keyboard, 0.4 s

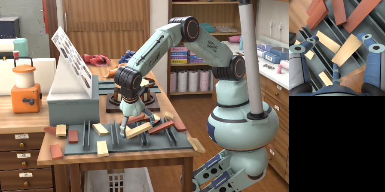R -38 558 1415, 7 86 50, 44 42 -79, 114, tips 0 -60 149, 60 30 148, -61 30 148. Base. Camera 633, 0 30 95, 100 0 0

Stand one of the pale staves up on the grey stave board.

> d1 f6 s4 x15
